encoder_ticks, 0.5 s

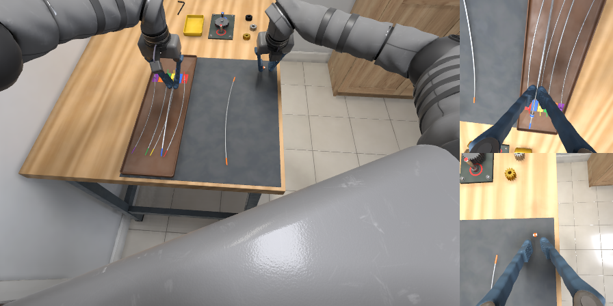R joints 60 53 -70 91 -151 87 31, 633 -370 38, 36 -11 -93, -29 -96 0, 18. L joints 94 -5 -122 50 -87 77 2, 641 -46 67, 5 -3 -100, 44 90 0, 2. Camera 80 -23 605, 43 -17 -89, -36 -93 0
2736,2647,1248,3087,329,3039,2399,18,3121,1987,657,2618,1053,2930,2071,2

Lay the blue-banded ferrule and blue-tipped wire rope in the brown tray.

2743,2610,1251,3008,337,3021,2378,18,3042,1932,644,2478,1055,2939,2043,0
